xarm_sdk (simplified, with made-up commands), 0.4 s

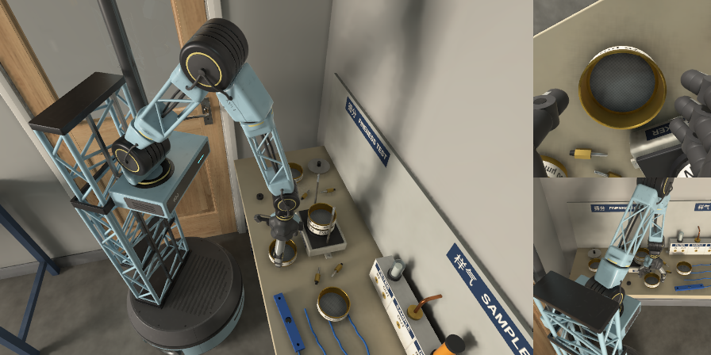R 540 -17 69, -1 0 -100, -2 100 0, 116, tips 0 -70 176, 30 69 178, 0 69 178, -30 69 178. Base. Camera 689 -664 1093, -21 67 -71, 96 28 -2
arm.set_servo_cartesian([540.3, -17.3, 68.8, -179.9, -0.3, -178.7])
arm.set_gripper_position(646)
arm.move_thumb(0.0, -70.3, 176.1)
arm.move_index(30.3, 69.0, 178.1)
arm.move_middle(0.0, 68.7, 178.0)
arm.move_ring(-30.3, 69.1, 178.3)
base.move(0.0, 0.0, 0.0)

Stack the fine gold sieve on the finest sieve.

arm.set_servo_cartesian([539.2, -17.2, 37.5, -179.9, -0.2, -178.7])
arm.set_gripper_position(599)
arm.move_thumb(0.0, -66.7, 176.1)
arm.move_index(30.3, 66.5, 178.9)
arm.move_middle(0.0, 66.4, 178.5)
arm.move_ring(-30.3, 66.7, 178.8)
base.move(0.1, 0.0, 0.0)
